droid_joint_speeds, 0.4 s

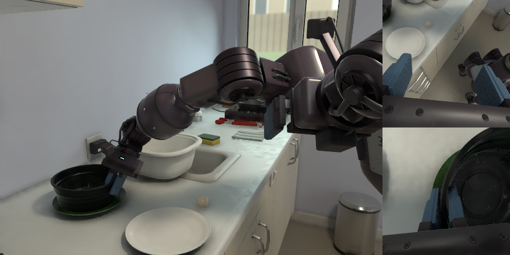R joints 126 14 143 84 105 63 -138, 782 -370 62, 49 26 -83, 78 -55 29, 11. L joints 78 60 -26 115 126 -71 143, 532 78 320, -21 -83 -52, -95 30 -9, 94. Torso joints 177. Camera 823 426 430, -31 -92 -25, -95 32 0

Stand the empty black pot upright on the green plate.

[-0.02, 0.00, 0.00, -0.02, 0.01, 0.00, 0.01, 1.00, 0.01, -0.01, -0.01, -0.01, 0.00, 0.00, 0.00, 0.00, -0.001]
